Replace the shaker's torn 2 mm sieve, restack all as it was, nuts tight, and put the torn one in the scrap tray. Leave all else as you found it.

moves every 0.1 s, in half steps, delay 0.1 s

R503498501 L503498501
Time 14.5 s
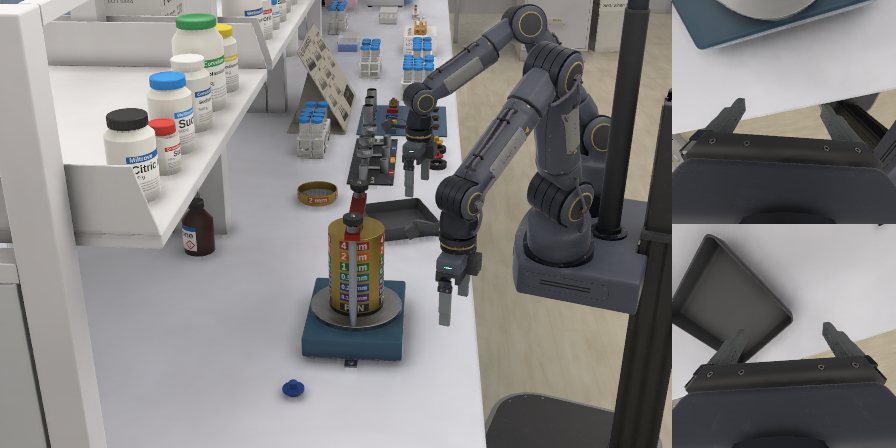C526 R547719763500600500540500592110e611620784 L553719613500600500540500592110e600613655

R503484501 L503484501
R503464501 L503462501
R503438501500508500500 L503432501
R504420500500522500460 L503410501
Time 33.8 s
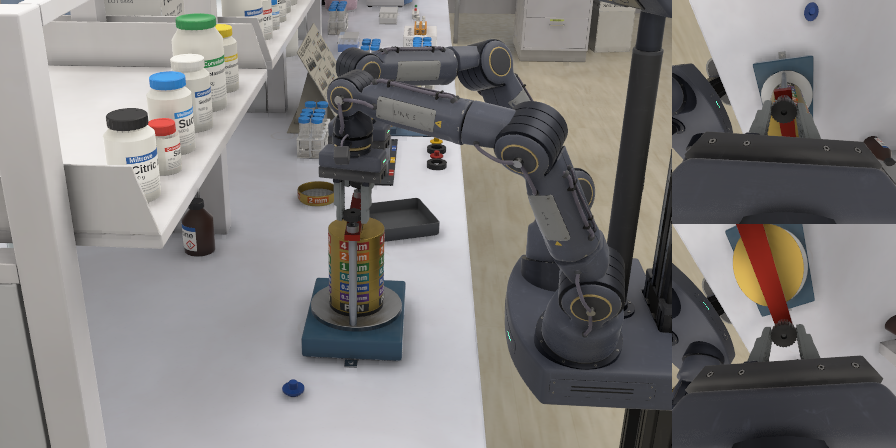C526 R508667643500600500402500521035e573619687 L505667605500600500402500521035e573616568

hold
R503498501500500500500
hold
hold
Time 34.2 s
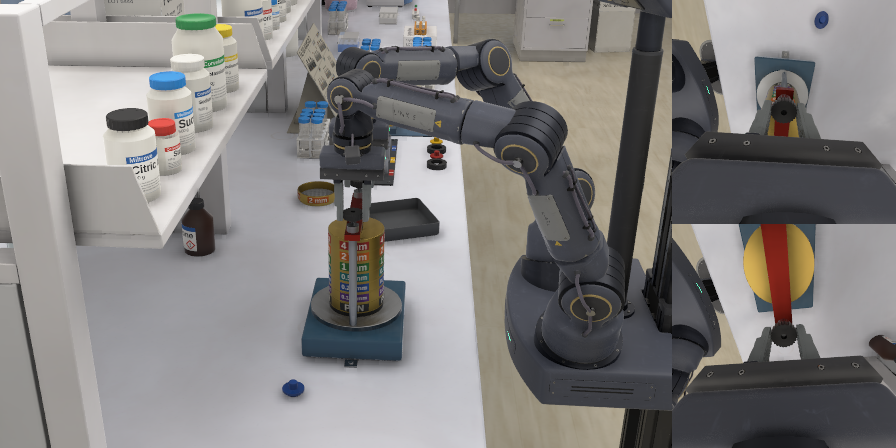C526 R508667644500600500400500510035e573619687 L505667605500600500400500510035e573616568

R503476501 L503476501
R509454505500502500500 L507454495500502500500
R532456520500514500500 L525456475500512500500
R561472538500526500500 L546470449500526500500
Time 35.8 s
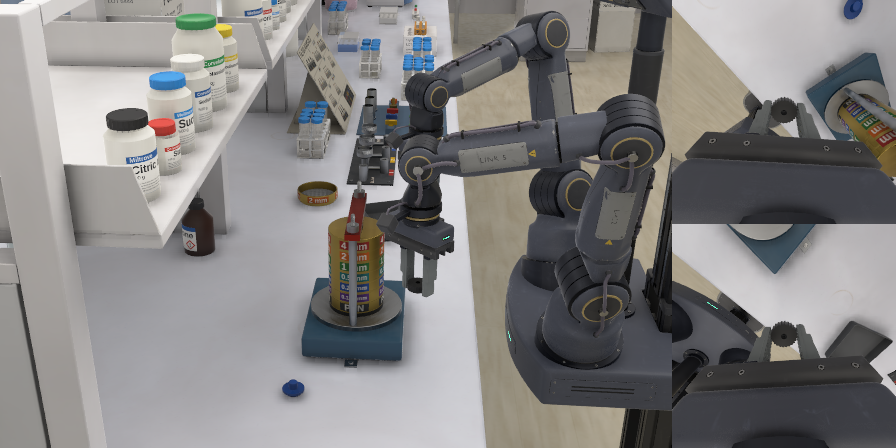C526 R542689666501600500434500575035e605609708 L532688573500600499434501575035e606611558

R503604501501536502500 L502606499500536500500
R503602501500536500500 L503604501501536502500
R503604501498536501500 L503604501501536502500
R502600499498534501500 L503600501500534500500
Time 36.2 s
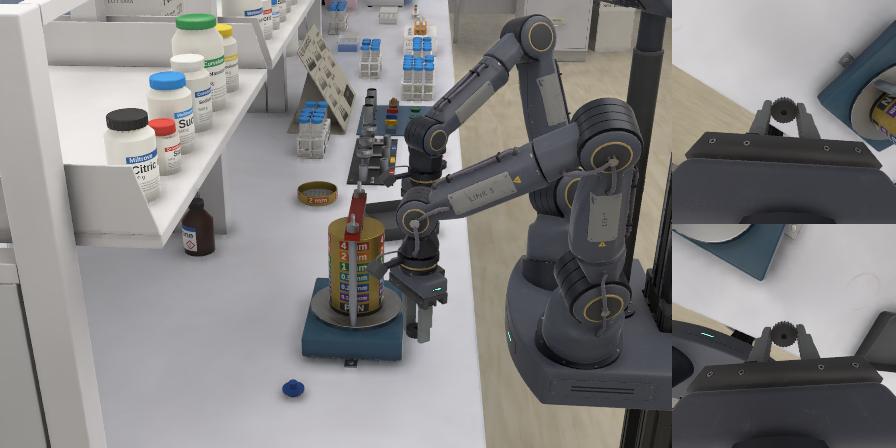C526 R542711666501600500455500590035e596611704 L532711573501600500455500589035e597612557

R502590499501530502500 L503590501500532500500
R503576501501526502500 L502576499500526500500
R504554500500516500500 L502554499501516502500
R503532501 L503532501
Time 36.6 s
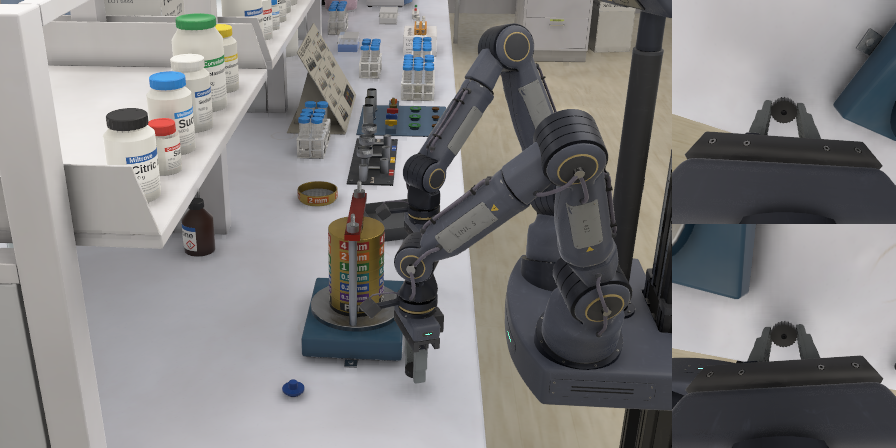C526 R542730666500600500477500597035e584614698 L532730573501600500477500597035e584616555

R503518501 L503518501
R503512501499500503517 L503510501498500501518
R503506501 L503504501
R503500501500500500500
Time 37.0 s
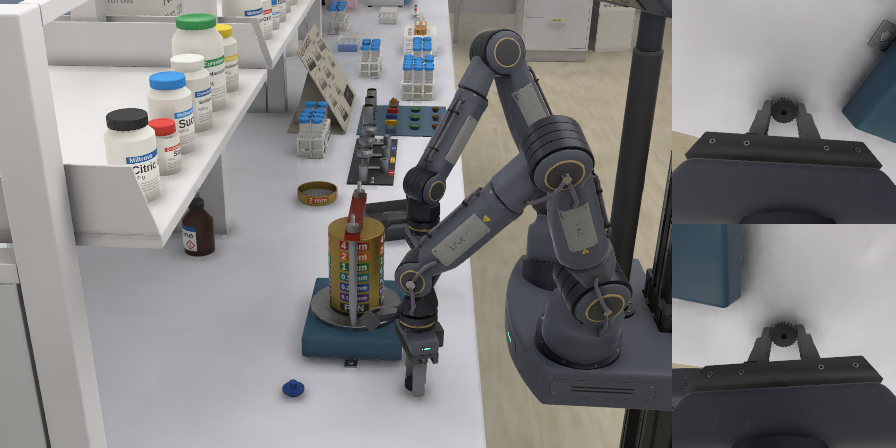C526 R543736666500600500479500598035e581615696 L532736573500600500479500598035e580617555

hold
R500500500
hold
hold
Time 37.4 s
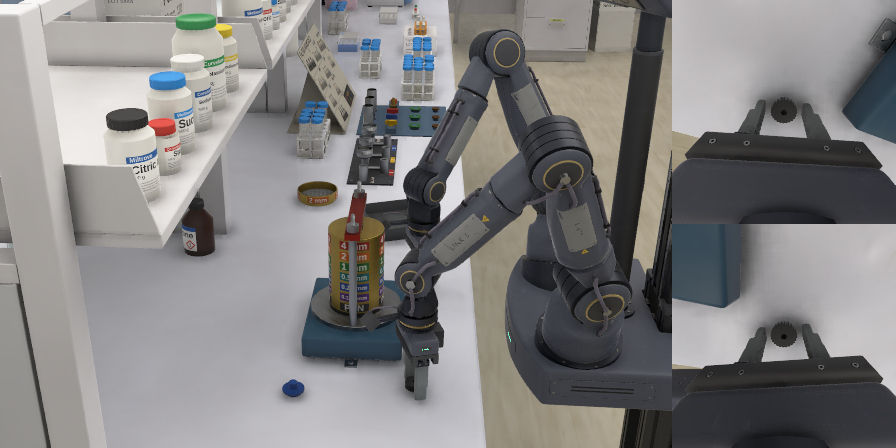C526 R542736666500600500479500598052e580615696 L532736573500600500479500598053e580618555

R503498501
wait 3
R503476501 L503476501
R503450501 L503450501
R503420501500502500500 L503420501500502500500
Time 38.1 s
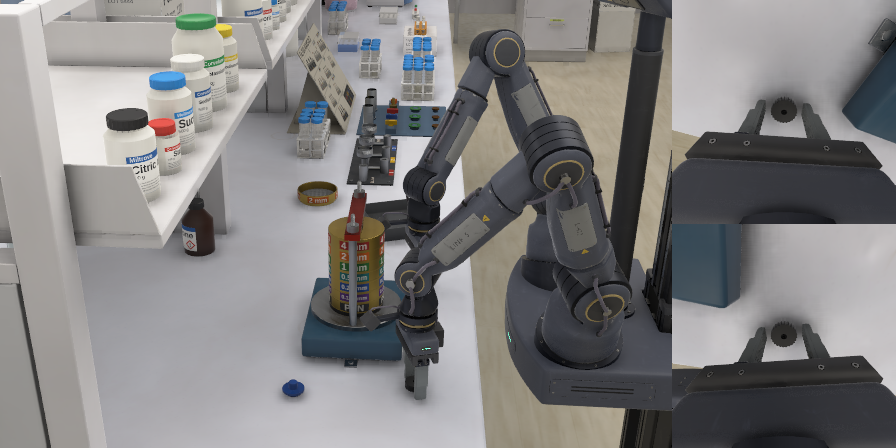C526 R542734666500600500479500598052e582615696 L532734573500600500479500598053e581617555

R503402501500506500500 L503400501500506500500
R500392500500508500500 L501390502500508500500
R500388500500508500488 L501386502500508500488
R503386501500510500500 L501386502500510500500
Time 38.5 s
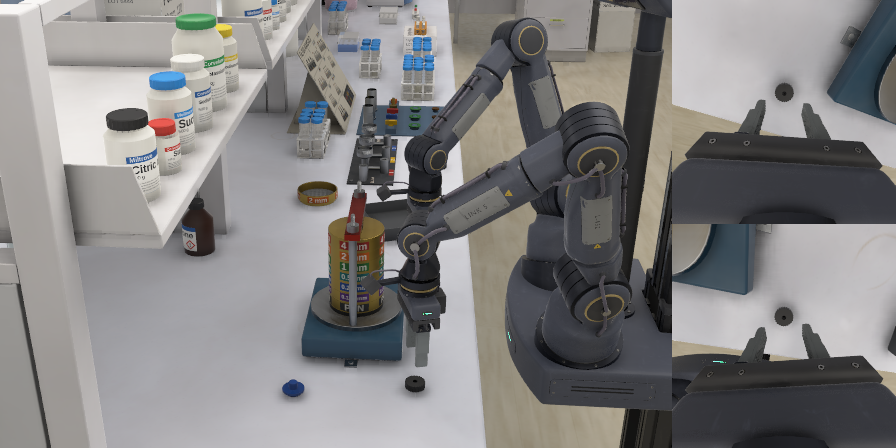C526 R543716666500600500483500598052e594611702 L532715573500600499483500598053e595612556

R503386501500510500500 L501384502501510497500
R500384500500510500500 L501382502499510498500
R497384499500510500500 L499384503500510500500
R493388494502510499500 L494388511500510500500
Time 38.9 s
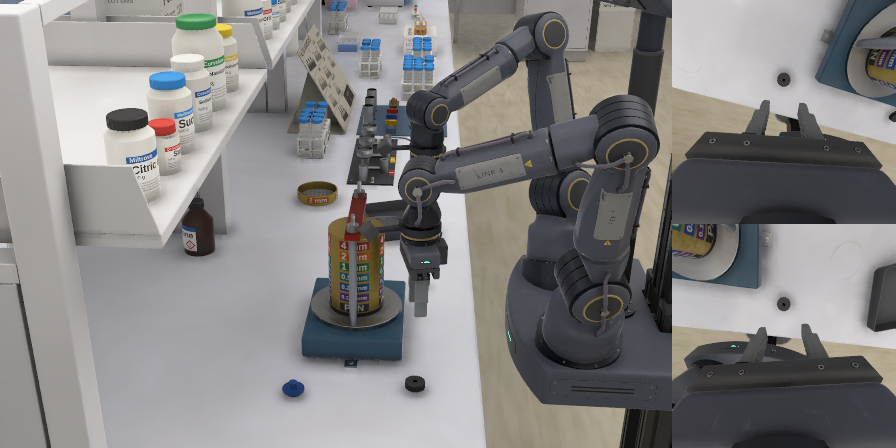C526 R542692666499600499489500599042e605609707 L532691573500600500489500599041e606611557

R485390489502510499500 L486390519499510498500
R464402475499510498500 L471400535499510498500
R445414466499510498500 L456414552500510500500
R427442452502510499500 L442444571500510500500
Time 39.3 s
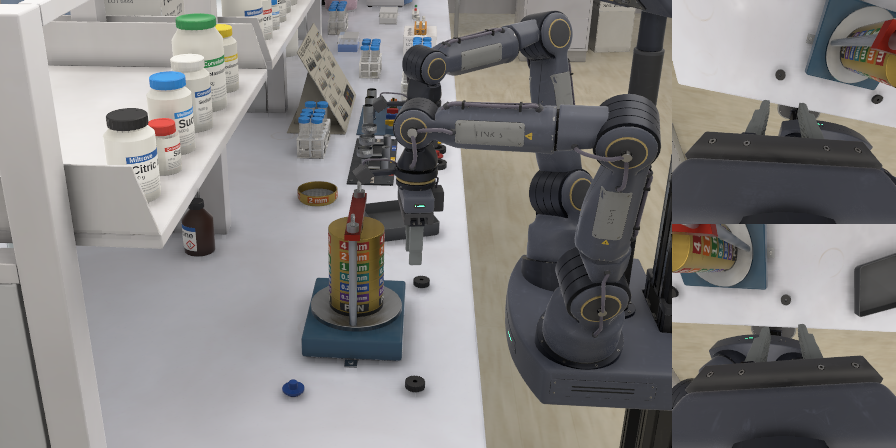C526 R539669664500600499496501600040e605609706 L529669577500600500497500600041e605611558

R415466444502510499500 L433470581500510500500
R406486437500510500500 L426488590500510500500e390520520
R406500438500510500500 L427500587500508500500
R418516447501510502500 L439514578500508500500
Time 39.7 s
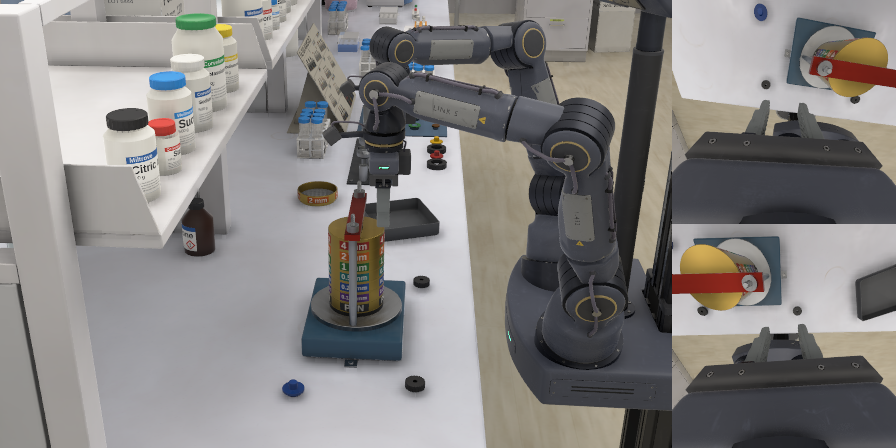C526 R522660653501600500503500600040e588611693 L515660592500600500504500600041e586613560

R436530459501508502500 L454526562500508500500
R467540477 L477536535
R488544492499502503500 L493540514
R502534499 L503534501501500502500
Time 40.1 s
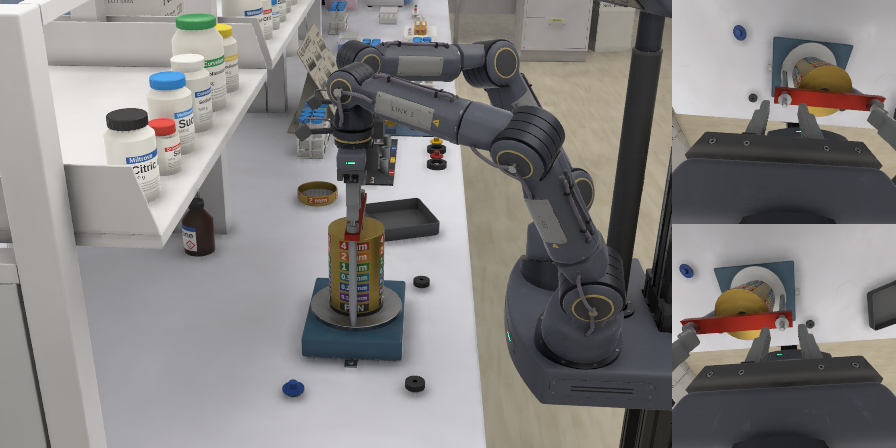C526 R508666644501600500509500600040e575618683 L505665605501600499509500600041e572617566

R503524501 L504524500
R501518502 L502516499
R501512502 L500512500
hold
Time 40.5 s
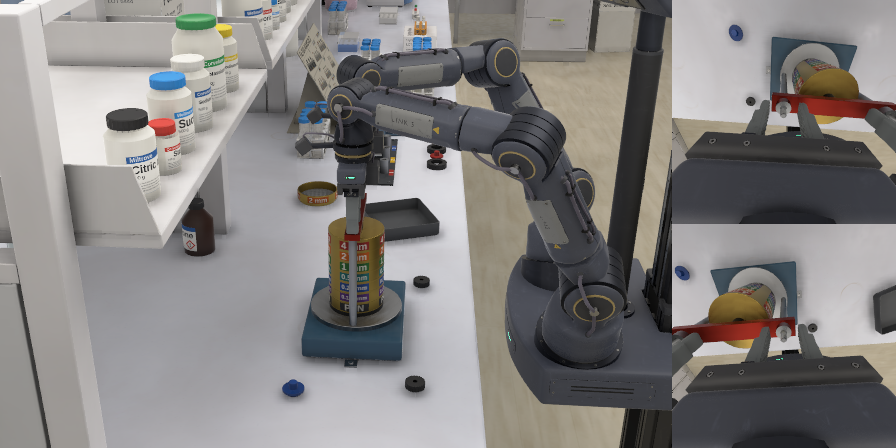C526 R508671643500600500509500600040e576617684 L505671605500600500509500600041e572617565

hold
hold
R503500501500500500472 L503498501500500500472
hold
hold
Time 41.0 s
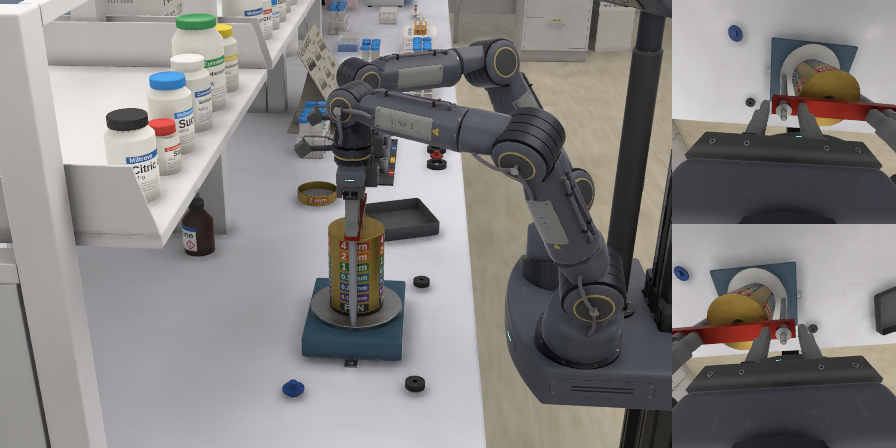C526 R508672644500600500509500600040e576617684 L505672605500600500509500600041e572617565

hold
hold
hold
hold
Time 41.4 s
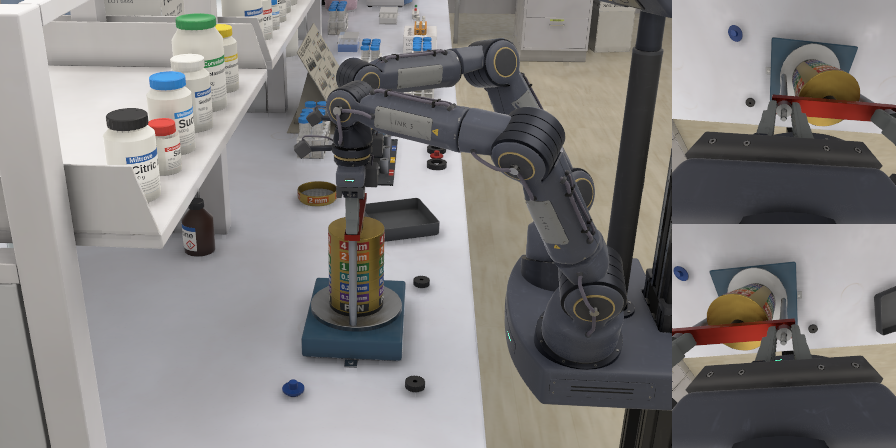C526 R508672643500600500509500600021e576617684 L505672605500600500509500600021e572617565

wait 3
R503476501 L503476501
R503452501 L504452500
R503440501 L503440503
R507446506 L506446498
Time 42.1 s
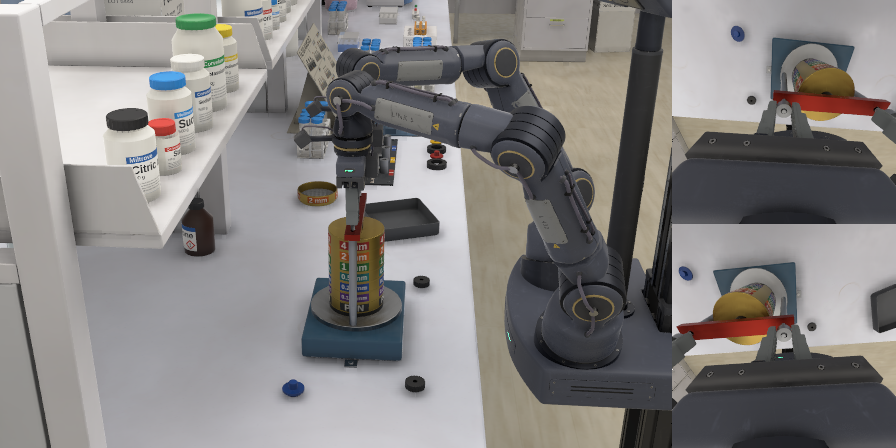C526 R508666644500600500509500600021e576617683 L505666605500600500509500600021e572617565

R522460532 L513460467
R540474562 L523474433
R554488582 L531488410
R557502589 L531504406
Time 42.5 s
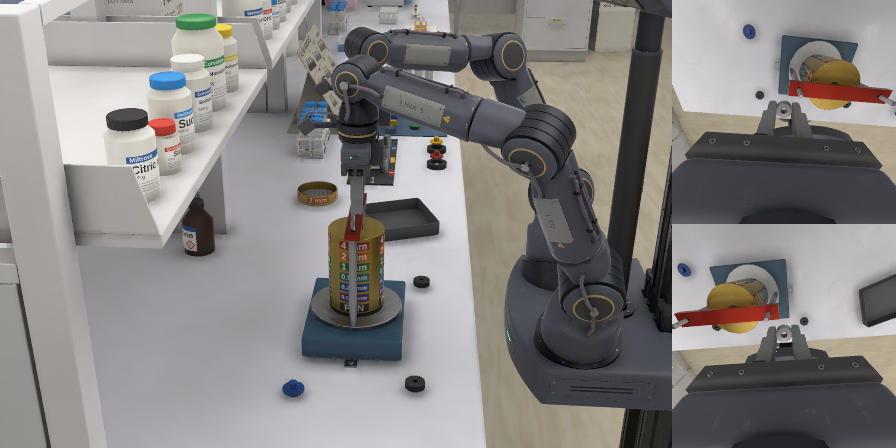C526 R513659652499600500509500600021e580615687 L508659596500600500509500600021e576616564

R555528588 L528532409
R545554575 L523560424
R532580554 L517584450
R521596530 L509598475
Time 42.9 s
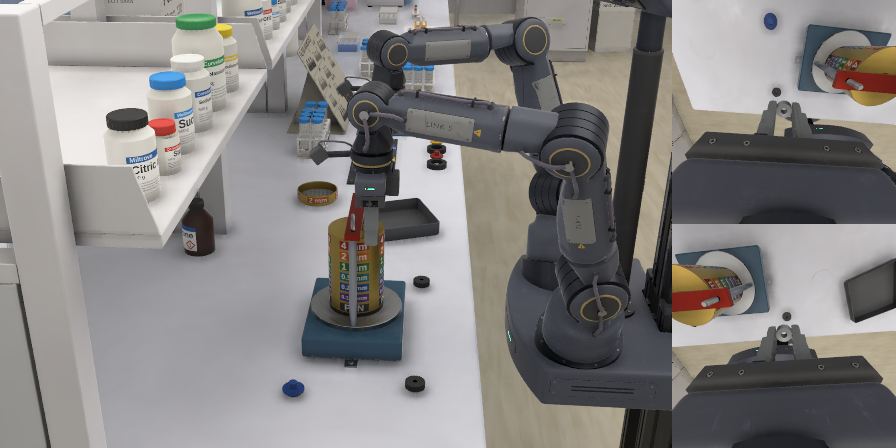C526 R524670669500600500509500600021e595610702 L513670578500600500509500600021e588613557

R509606512 L503604492
R504610505 L503608497
R503610501 L502606499
R503608501 L503606501
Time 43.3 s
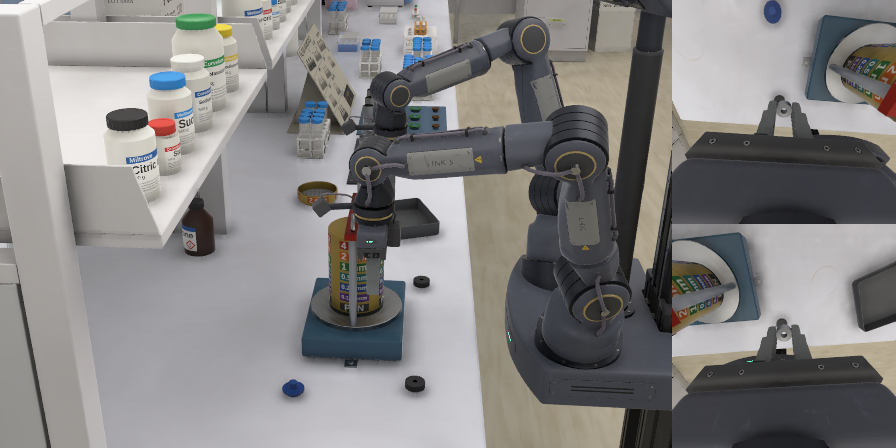C526 R525689671500600500509500600021e594611703 L513690576501600500509500600021e587614556

R502608499 L503606501e465518488
R502608499 L503606501
R502606499 L502606499
R503604501 L503602501
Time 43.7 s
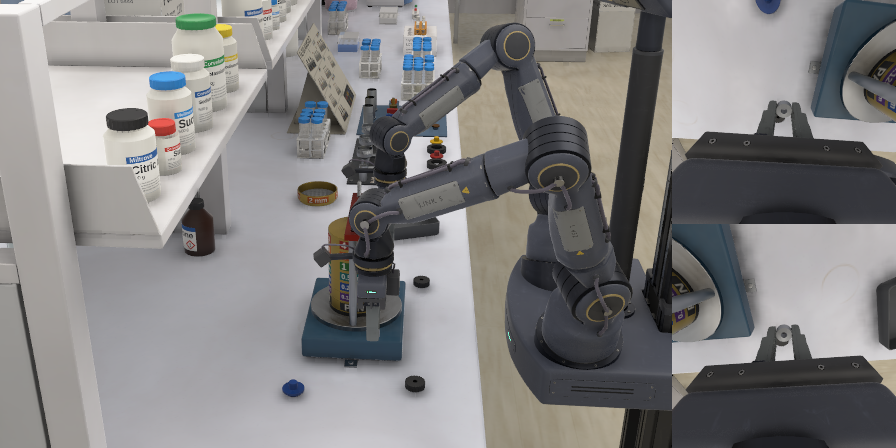C526 R525713671500600500509500600021e586613701 L513713576501600500509500600021e580618554

R503596501 L503594501
R503584501 L503580501
R503558501 L503556501
R504534500 L503534501
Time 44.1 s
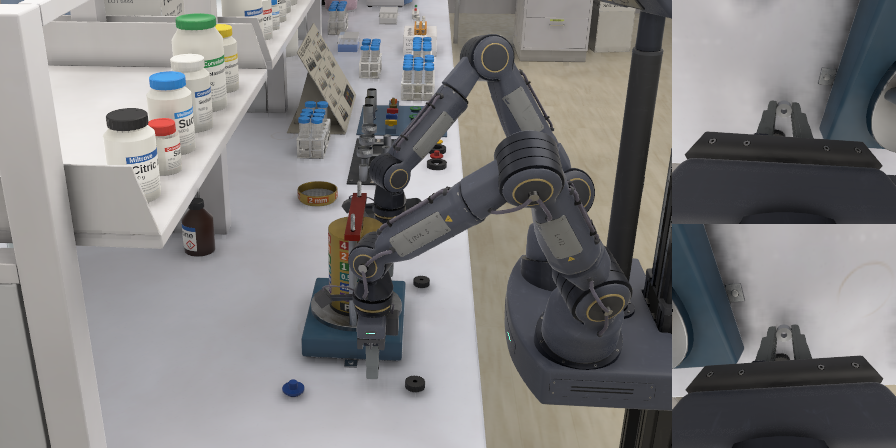C526 R525732671500600500509500600021e576618697 L513732576501600500509500600021e570623553

R503516501 L502516499
R501510502500500500519 L502510499500500500519
R501506502
hold
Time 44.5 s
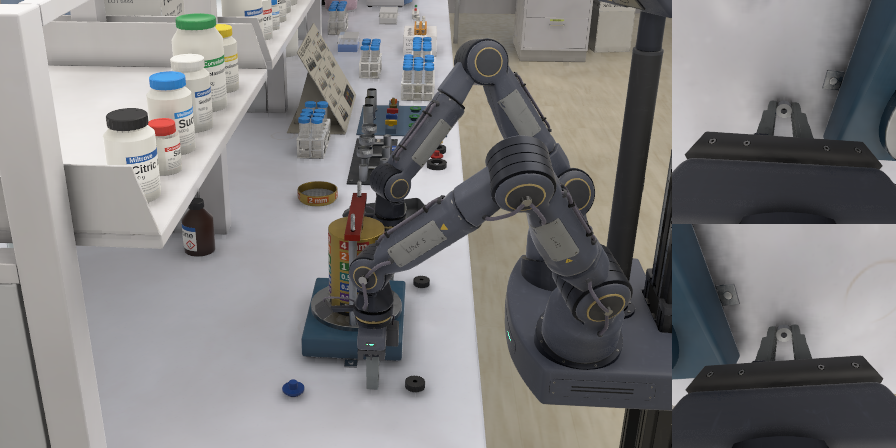C526 R525736671500600500509500600021e573620696 L513736576501600500509500600021e567625553

hold
hold
hold
hold
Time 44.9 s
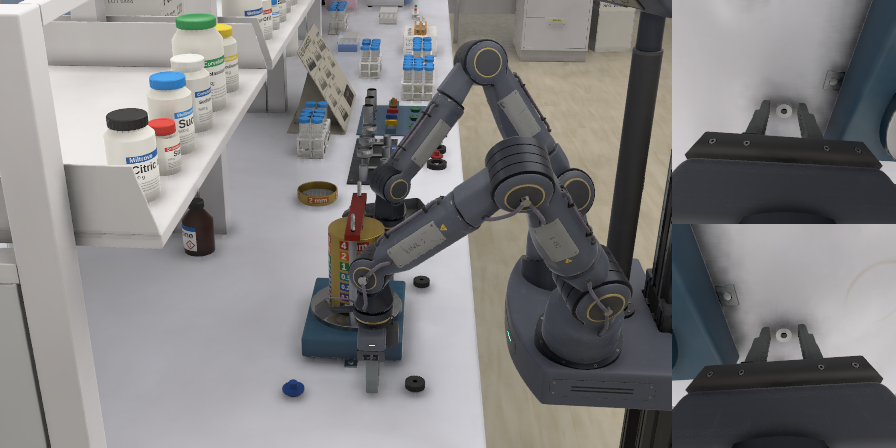C526 R525736671500600500509500600040e572620696 L513736576501600500509500600040e567625553

hold
R502478499500500500506 L503476501
R502454499500498500500 L503450501500502500500
R502428499500490500500 L503426501499516503500
R503416501500482500500 L503416501500530500540
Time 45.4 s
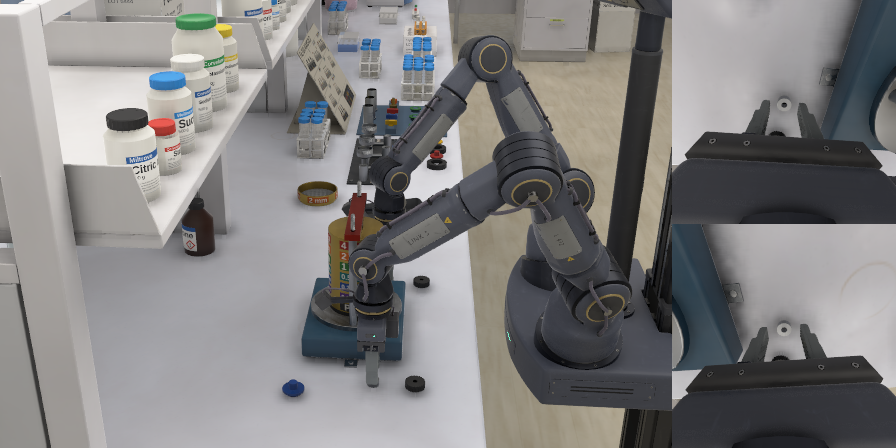C526 R525730671500600500508500600046e575618697 L513729576500600500510500599040e570623553

R503408501500472500500 L501408502500538500540
R501408502500466500500 L501408502500540500540
R501406502500462500500 L503408501500540500540
R503408501500462500500 L503408501500540500540
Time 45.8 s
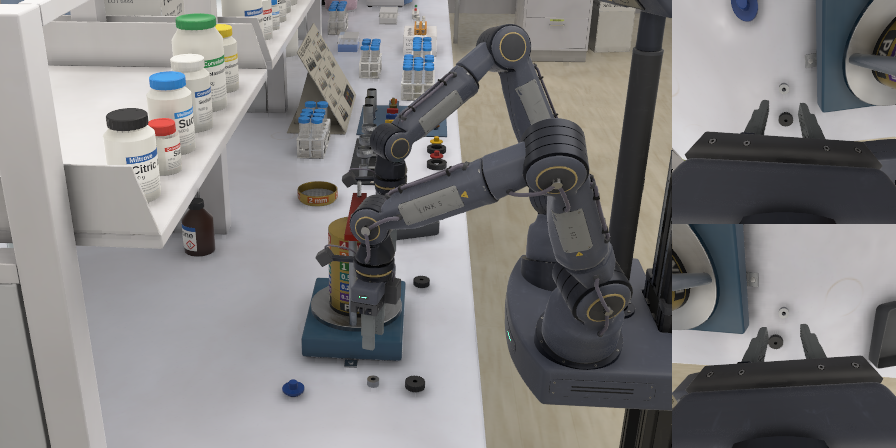C526 R525711671500600500487500599046e585614701 L513711576500600500537500593050e579618554

R502408499500462500500 L501406502500540500540
R502408499500462500500 L501408502499540498539
R501408497500462500500 L502408499499540498500
R500410494499464498500 L503410501500538500500
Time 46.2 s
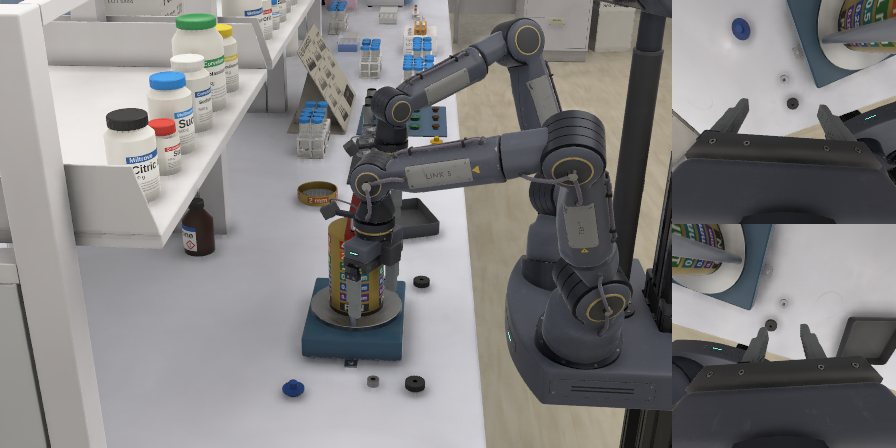C526 R525692671499600500461500592046e592612705 L513692576500600500562500579107e586615554

R497408486499462498500 L503408501500540500500
R494414481500462500500 L501410502500540500500
R487422468500462500500 L500410500500538500500
R482428455502464499500 L499414496500538500500
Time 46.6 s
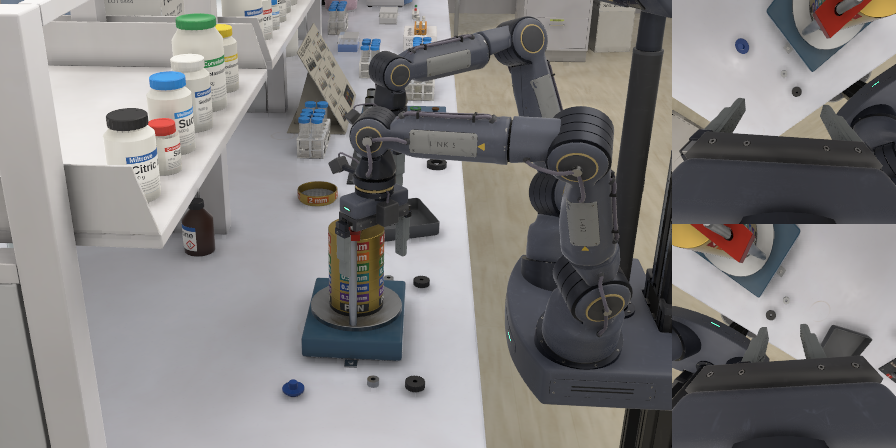C526 R524673667500600499437500578046e593611705 L513672576500600500582500558110e589614555

R479440442502464499500 L487436484500534500500
R474454431500464500500 L477462475500528500500e468512491
R471472421500462500500 L481484480
R468484416500462500500 L494494491500506500500
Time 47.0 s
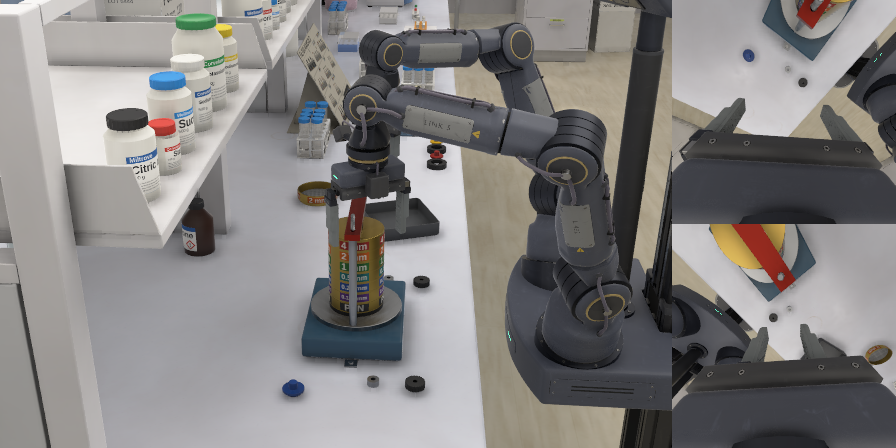C526 R517661652500600500417500555046e582614695 L509661573500600500593500538110e585616554

R469494418500462500500
R471498417498462501500
R468502416498462501500
R470506419501464502500 L501500502
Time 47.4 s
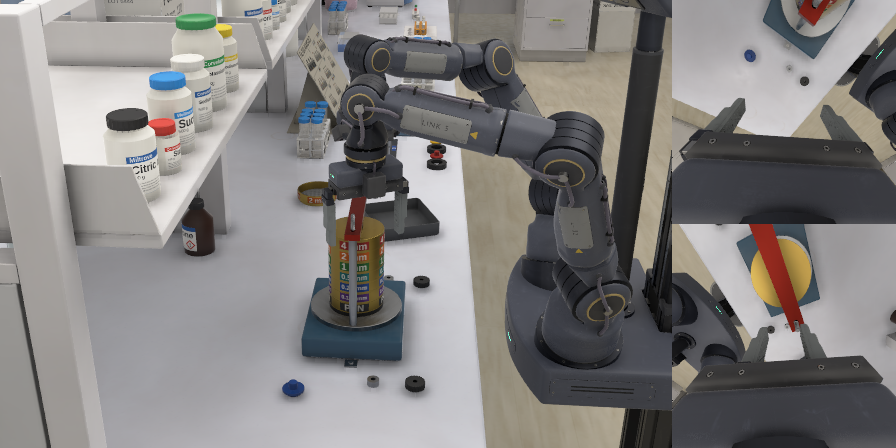C526 R512660637501600500406501534046e573619685 L510660572500600500593500537110e585616554

R476524434501464502500
R483542453500468500500
R492550480498482501500
R498548494
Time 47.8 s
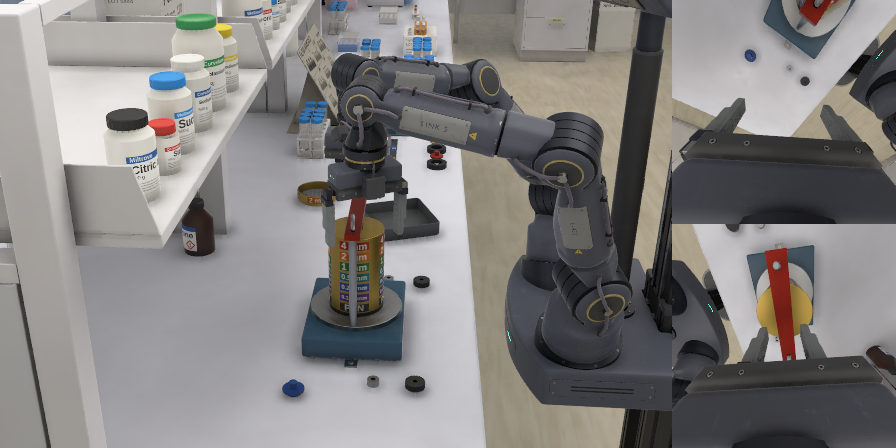C526 R507667624501600500401501510046e565626673 L509661572500600500593500537110e585616554

R503538503
R503526503
R503516501
R503510501
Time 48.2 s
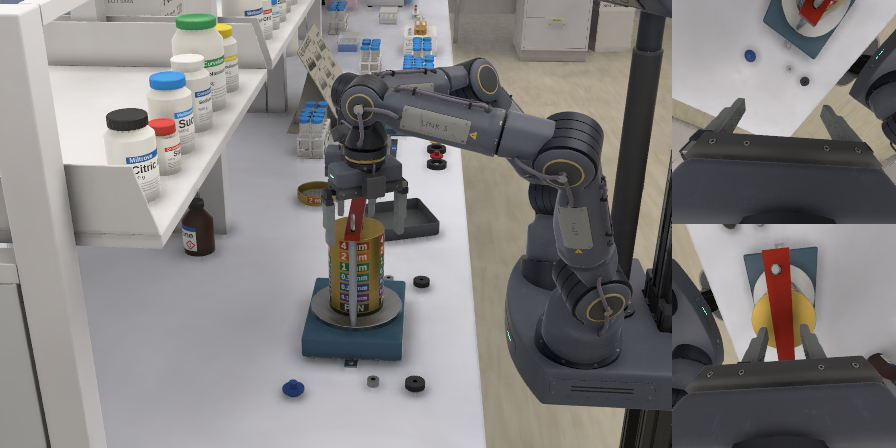C526 R507674624500600500400500509046e565626675 L509661572500600500593500537110e585616554

L503498501
hold
hold
R503500503500498500469
hold
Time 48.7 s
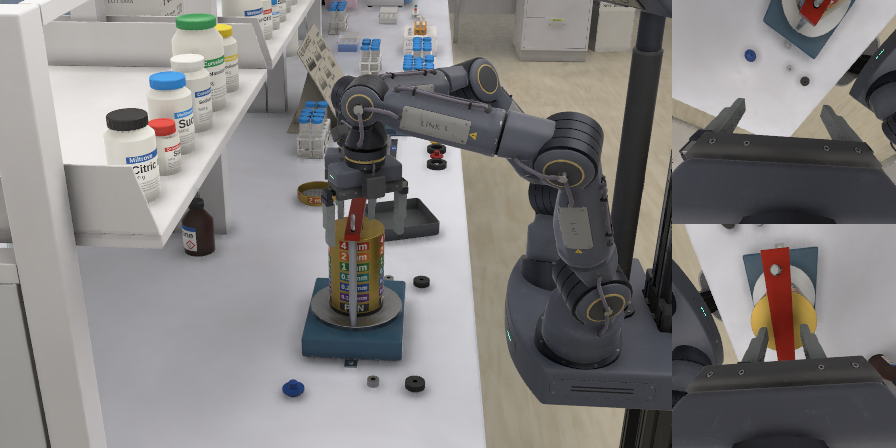C526 R507675624500600500400500509046e565626676 L509661572500600500593500537110e585616554

hold
hold
hold
hold
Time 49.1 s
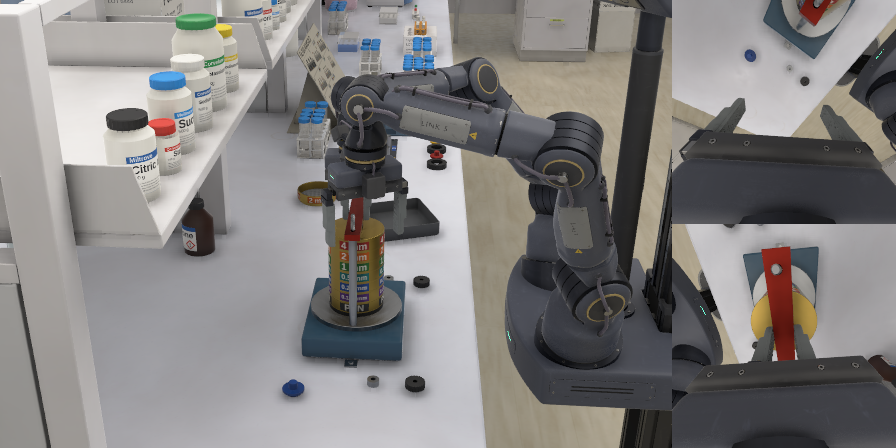C526 R507675624500600500400500509028e565626676 L509661572500600500593500537110e585616554

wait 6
L501498504
hold
hold
L503498503
hold
R501494502
R501470502
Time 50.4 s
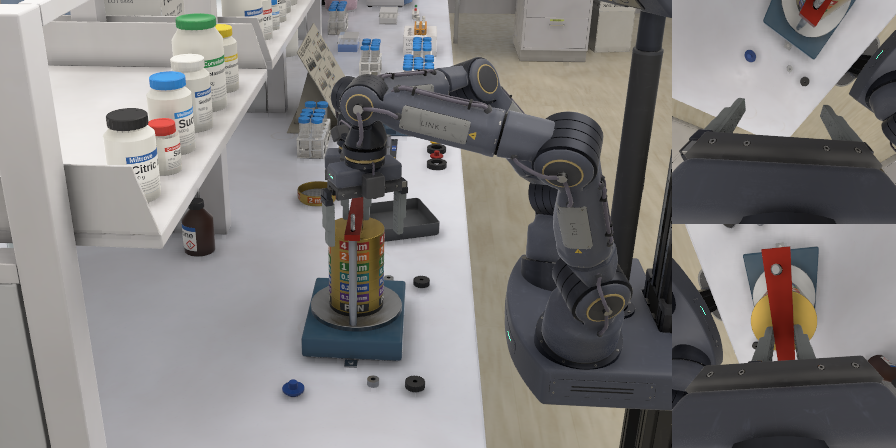C526 R507675624500600500400500509027e565626676 L509661573500600500593500537110e584616554

R503444503
R503430503
R510432503
R538450502
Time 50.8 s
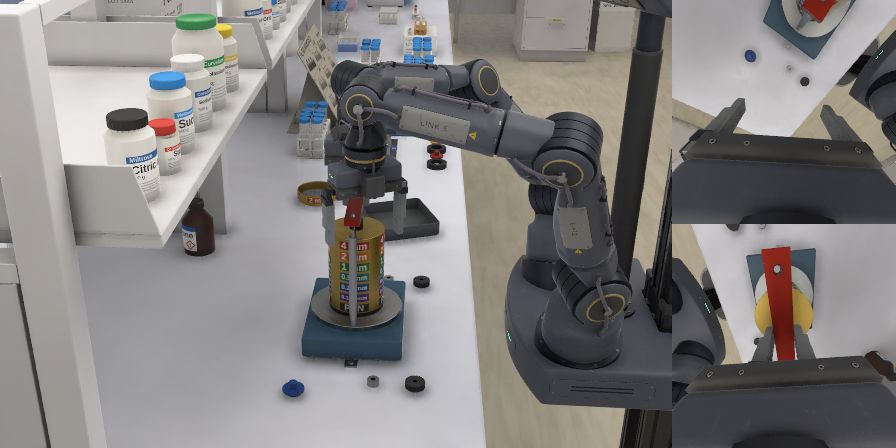C526 R506666624500600500400500509027e565626673 L509661573500600500593500537110e584616554

R571468504
R597484504
R607494504
R605506505
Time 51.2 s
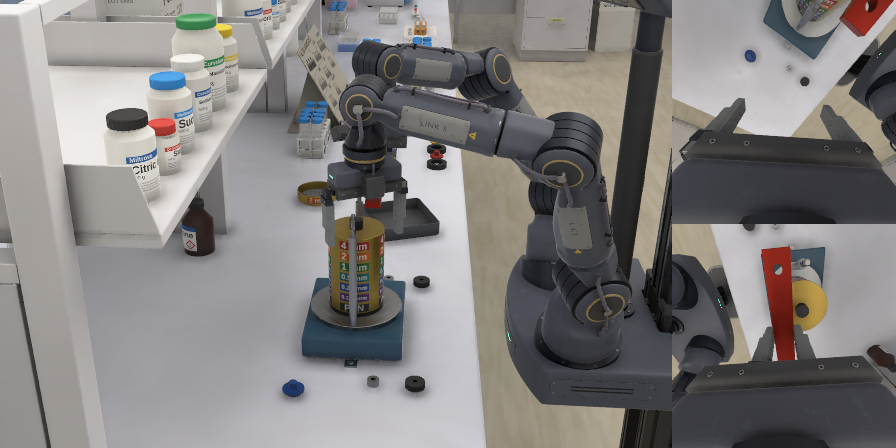C526 R519659624500600500400500509027e573619678 L509661573500600500593500537110e584616554

R603516504 L501498504
R595538505 L500498522
R579560505 L501498545
R557580503 L499498572
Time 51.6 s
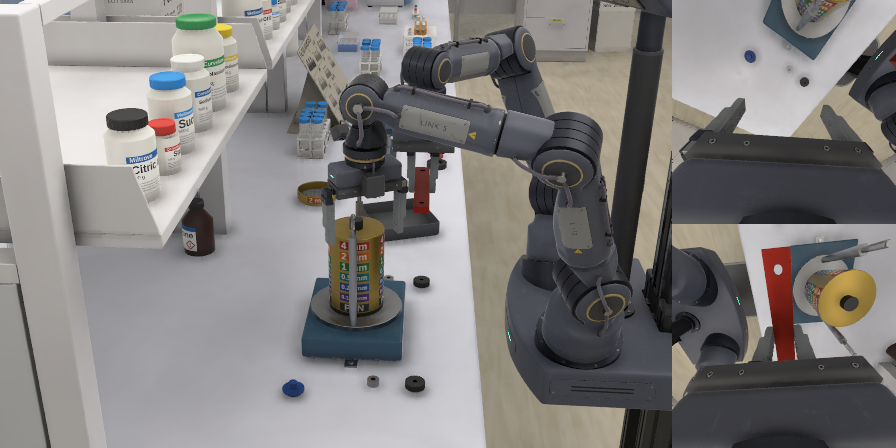C526 R539664625500600500400500509027e586612688 L509660574500600500593500537110e584616555

R540594503 L497498590
R525600503 L498500602
R514604503 L497500607
R507604501 L498498608
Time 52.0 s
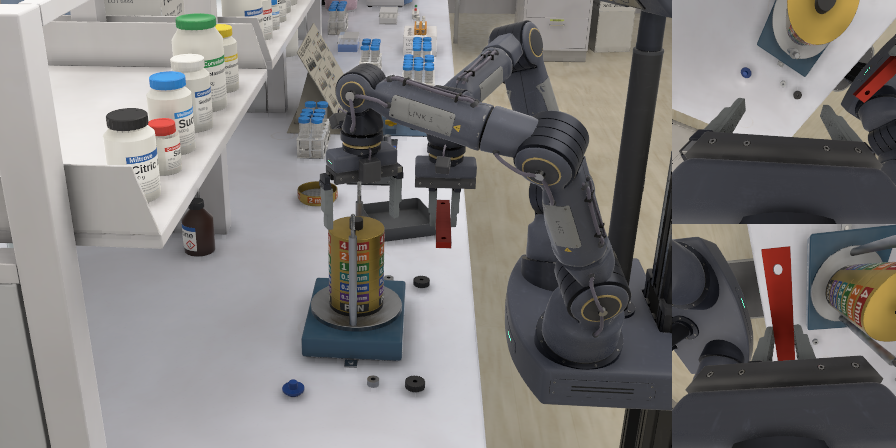C526 R548683625500600500400500509027e589611691 L508661591500600500593500537110e578617558

R503600501 L497498605
R503604501 L498502608500500500500
R503602501 L497510600
R503604501 L500536580
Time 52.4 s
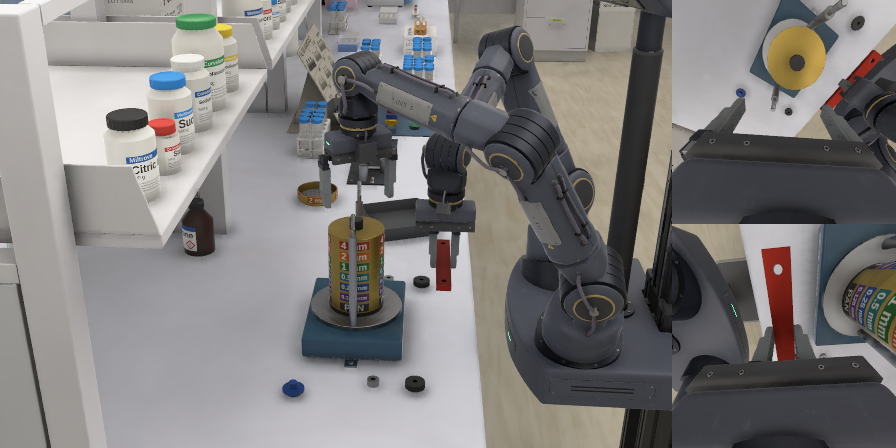C526 R549705625500600500400500509027e583613688 L507661613500600500593500537110e568619567

R500600500 L500560549
R502590499 L502564521
R503578501 L502550506
R503554501 L502526499
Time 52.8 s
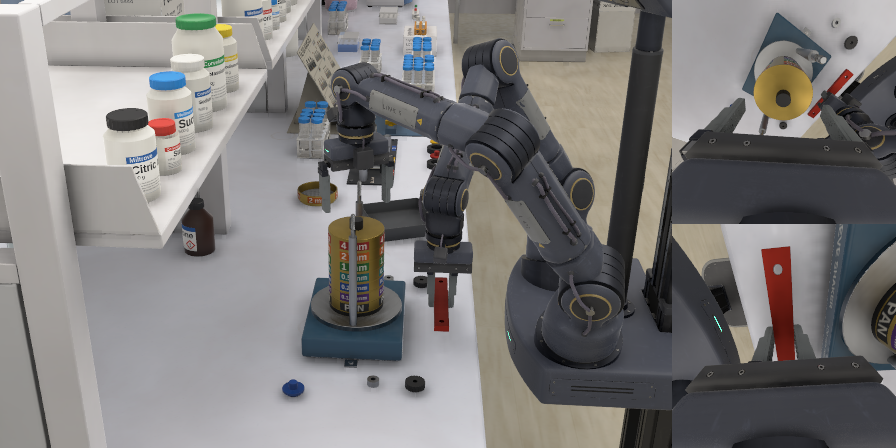C526 R549726625501600500400501509027e574618681 L507671625500600499593500537110e564621572

R503532501
R502516499
R502510499500500500519
hold
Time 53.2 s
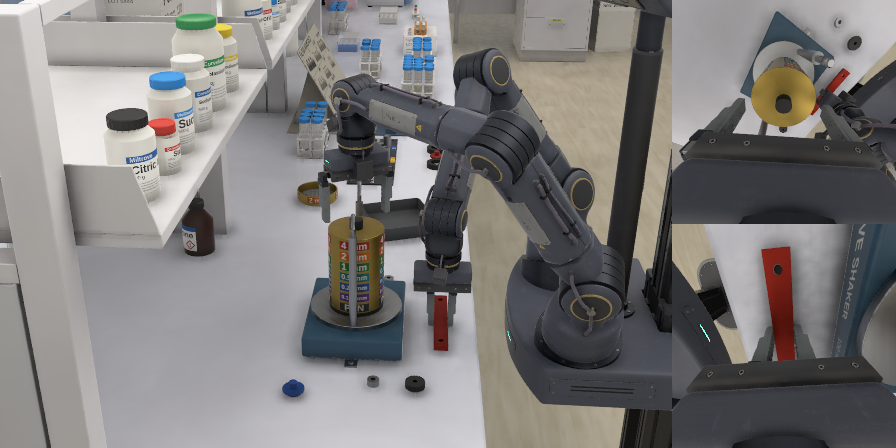C526 R549735625500600500400500509027e571621677 L506674625500600500593500537110e563621571

R503502501
hold
hold
hold
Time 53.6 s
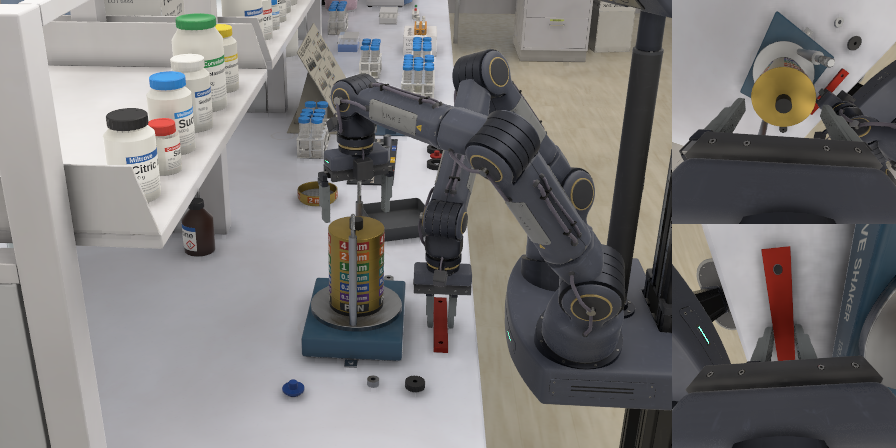C526 R549736625500600500400500509037e570622676 L506674625500600500593500537110e563621571

R501498502
hold
hold
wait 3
L502500499e494506496
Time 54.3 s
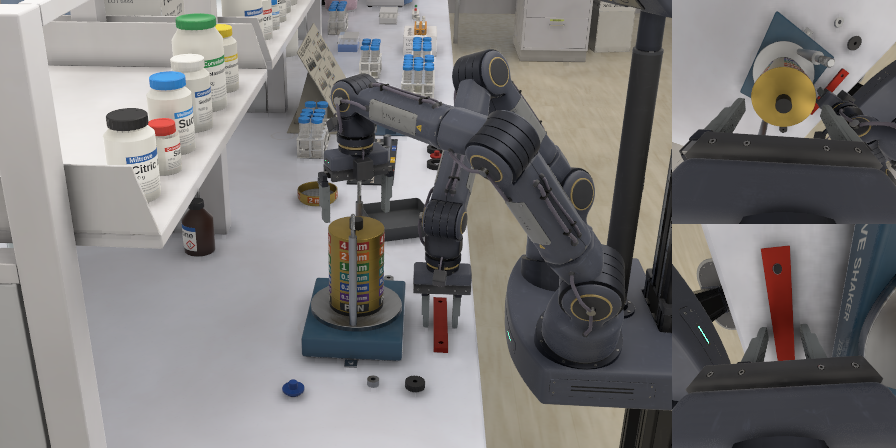C526 R549736625500600500400500509046e570622676 L506674625500600500593500537110e563621571

hold
hold
hold
R503478501 L504514500
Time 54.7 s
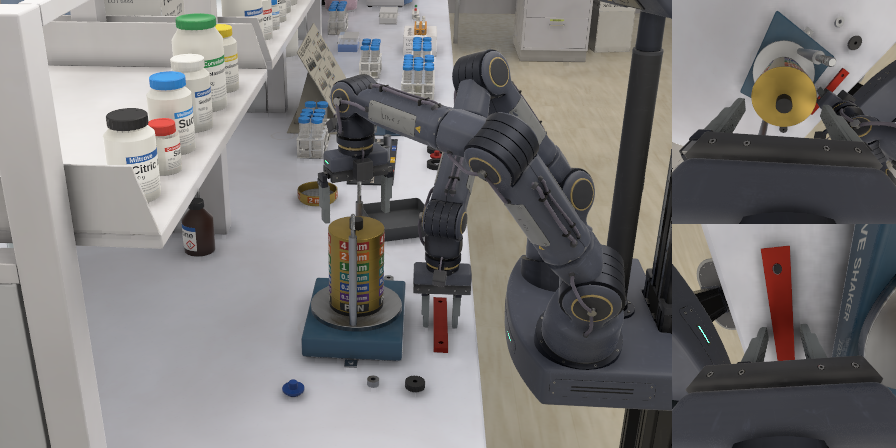C526 R549736625500600500400500509046e570622676 L506675624500600500593500537110e563621571

R503454501500502500500 L504530500
R503430507500508500500 L504538500
R505420517500514500540 L503536501
R509418533500518500540 L503530501
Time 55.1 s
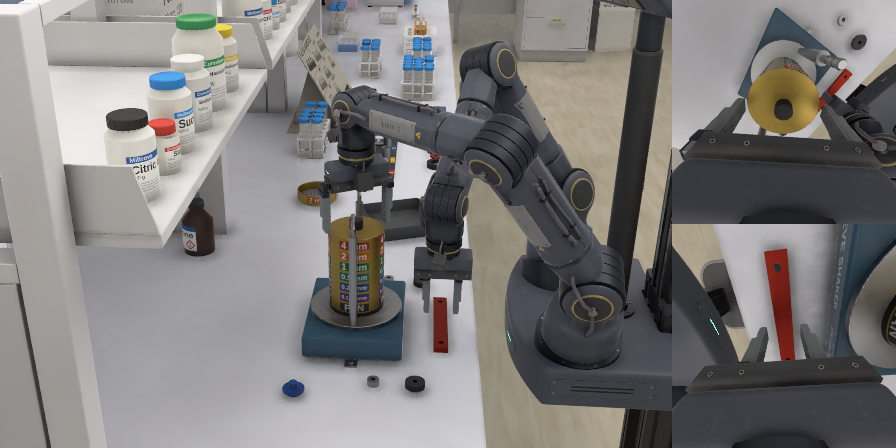C526 R549725626500600500401500512046e574619680 L507681624500600500593500537110e563622570

R512424547500522500540 L503520501
R514430557500522500540 L503514501
R512436558500522500540 L503508501500500500482
R511448549500518500540
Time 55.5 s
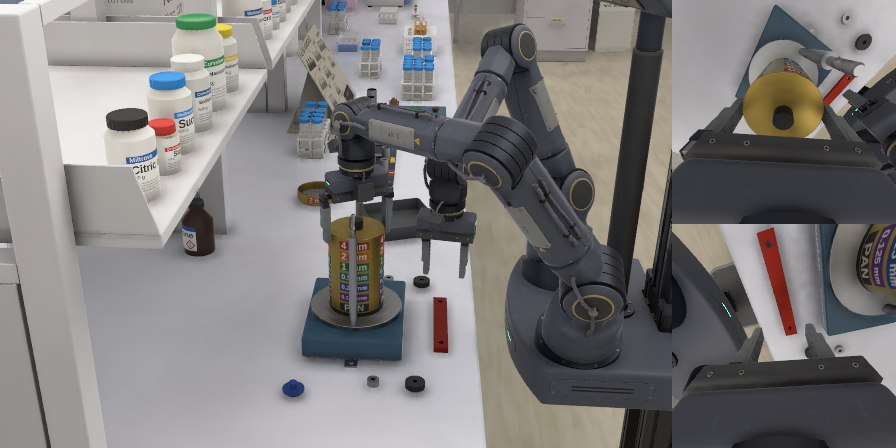C526 R551710636500600499404500527068e586612692 L507685624500600500593500537110e562622569

R509462538502514499535
R506480521 L502500499
R503492507
R503498501500500500500
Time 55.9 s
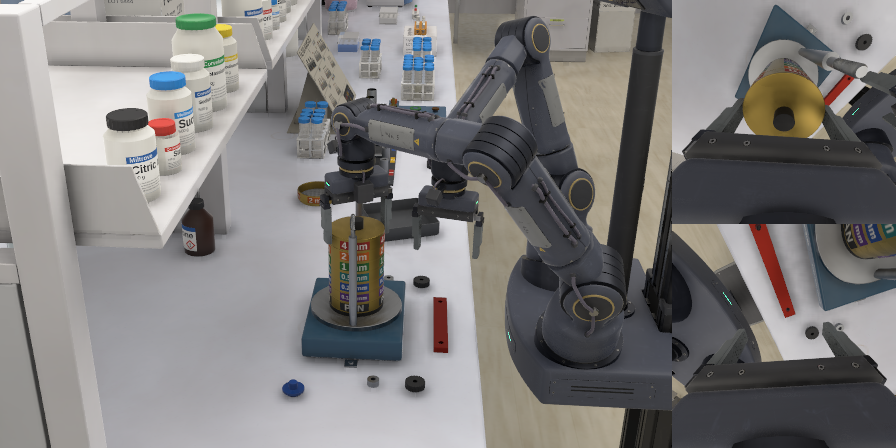C526 R552703643500600500406500535110e594610699 L507685624500600500593500537107e562622569

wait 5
R501500497
hold
hold
hold
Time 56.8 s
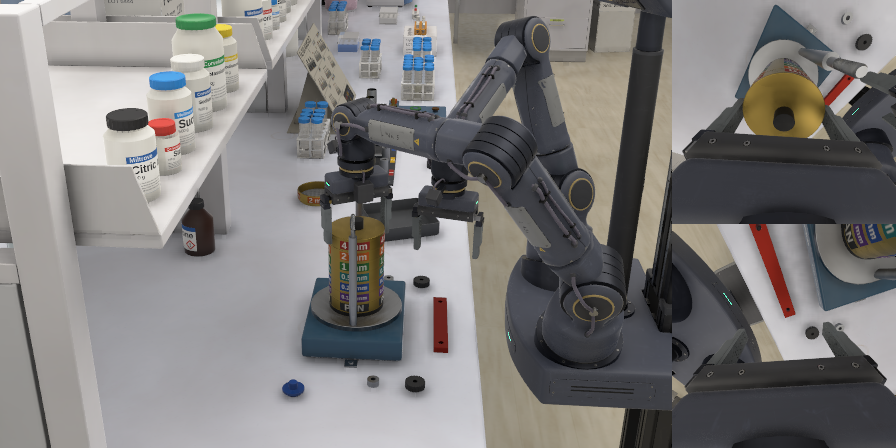C526 R552703642500600500406500535110e594610699 L507685624500600500593500537106e562622569

L503484501
L503466501
L503440501
R503498501 L503422501
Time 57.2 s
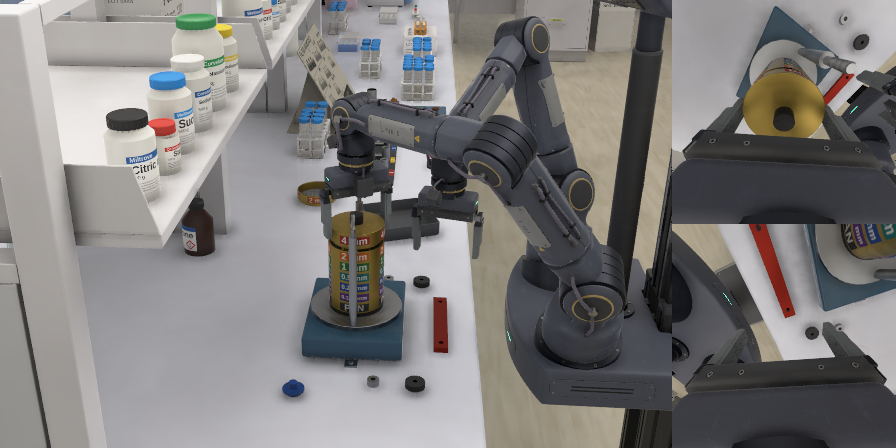C526 R552704642500600500406500535110e594610699 L507681624501600500593499537106e562622570

L503406501
R500496500 L503400497
R493486492500502500500 L504416473
R484470481500506500500 L504436445
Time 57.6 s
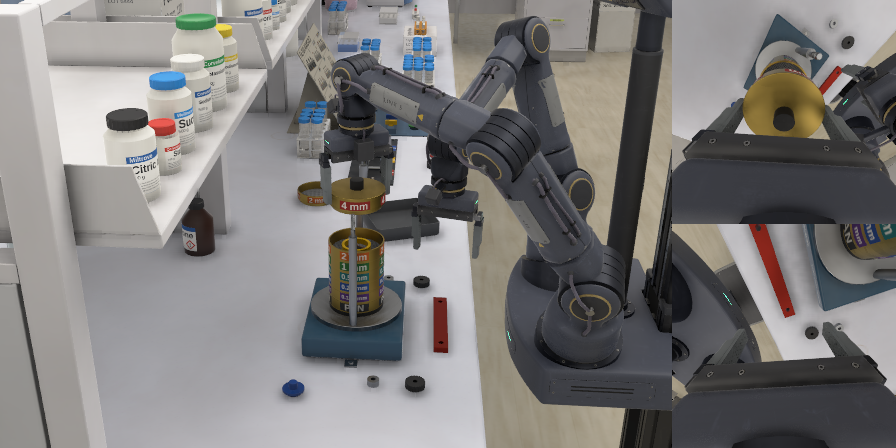C526 R552703642500600500406500535110e594610699 L507663624500600500593500537106e564620573

R472454468500508500500 L505468416
R462440459500510500500 L506486401
R454434456500510500500 L506498396
R444434458501512502500 L508498396
